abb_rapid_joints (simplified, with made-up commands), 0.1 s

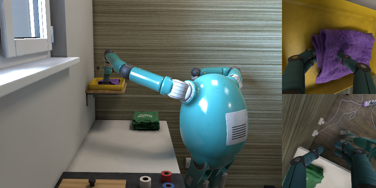R joints 78 77 -61 125 -84 90 65, 363 -240 193, 0 0 -100, -100 -1 0, 29, tips 0 -24 145, 12 22 147, -12 22 147. L joints 101 58 -69 46 -86 86 -25, 660 359 351, 35 -8 -93, 75 -57 33, 43, tips 0 31 146, 12 -30 147, -12 -29 146. Torso joints 486. Base. Camera -1120 1261 702, 81 -55 -21, -56 -83 1
T_ROB_R: MoveAbsJ [78.1,77.0,-61.4,124.7,-83.6,89.7,65.2], v10, fine, tool0;
T_ROB_R: g_MoveTo 28.9;
T_ROB_R: Set_thumb [0.0,-23.7,145.4];
T_ROB_R: Set_index [11.5,22.1,147.1];
T_ROB_R: Set_middle [-11.5,22.4,146.8];
T_ROB_L: MoveAbsJ [100.9,58.4,-68.7,46.1,-86.3,85.5,-24.7], v10, fine, tool0;
T_ROB_L: g_MoveTo 42.6;
T_ROB_L: Set_thumb [0.0,30.5,145.5];
T_ROB_L: Set_index [11.5,-29.5,146.8];
T_ROB_L: Set_middle [-11.5,-28.9,146.2];
Set_torso [485.7];
Set_base [0.0,0.0,0.0];

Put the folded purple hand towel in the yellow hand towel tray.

T_ROB_R: g_MoveTo 29.0;
T_ROB_R: Set_thumb [0.0,-23.8,145.4];
T_ROB_R: Set_index [11.5,21.9,147.0];
T_ROB_R: Set_middle [-11.5,22.1,146.7];
T_ROB_L: MoveAbsJ [101.3,57.9,-69.2,45.4,-86.6,86.5,-24.5], v30, fine, tool0;
T_ROB_L: g_MoveTo 47.3;
T_ROB_L: Set_thumb [0.0,32.2,145.5];
T_ROB_L: Set_index [11.5,-31.8,146.8];
T_ROB_L: Set_middle [-11.5,-33.7,147.3];
